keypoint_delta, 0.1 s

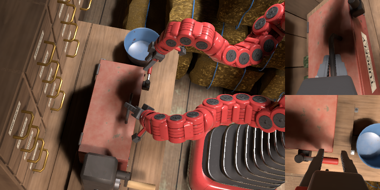R 141 1445 834, -32 95 2, 16 3 99, 36. L 71 1439 638, -43 67 61, 78 62 -13, 12. Camera 1666, 8 90 43, 100 -9 0

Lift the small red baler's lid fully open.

R519486494459479460470492524 L486470502492492501510507498
